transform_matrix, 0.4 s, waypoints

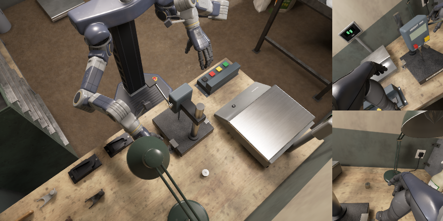R 698 -292 1057, 32 46 -83, 92 -35 16, 51, tips 15 2 125, 15 93 126, 6 43 74, -10 40 66, -22 39 60. L 485 51 1143, 7 -7 -100, -100 4 -7, 96, tips 15 12 123, 21 -106 124, 4 -106 125, -13 -107 122, -28 -104 102. Camera 936 -450 1938, -37 27 -89, 62 78 -2
right matrix: 0.210 0.924 0.319 0.698 0.817 -0.346 0.462 -0.292 0.538 0.163 -0.827 1.057; gripper: 0.051; thumb: 0.015 0.002 0.125; index: 0.015 0.093 0.126; middle: 0.006 0.043 0.074; ring: -0.010 0.040 0.066; little: -0.022 0.039 0.060
left matrix: -0.048 -0.997 0.065 0.485 -0.996 0.044 -0.073 0.051 0.070 -0.068 -0.995 1.143; gripper: 0.096; thumb: 0.015 0.012 0.123; index: 0.021 -0.106 0.124; middle: 0.004 -0.106 0.125; ring: -0.013 -0.107 0.122; little: -0.028 -0.104 0.102

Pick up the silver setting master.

right matrix: 0.221 0.876 0.428 0.784 0.699 -0.449 0.557 -0.255 0.680 0.176 -0.712 1.040; gripper: 0.043; thumb: 0.015 0.007 0.124; index: 0.015 0.087 0.125; middle: 0.006 0.043 0.075; ring: -0.010 0.041 0.066; little: -0.021 0.039 0.059
left matrix: -0.049 -0.997 0.066 0.485 -0.996 0.044 -0.074 0.051 0.071 -0.069 -0.995 1.143
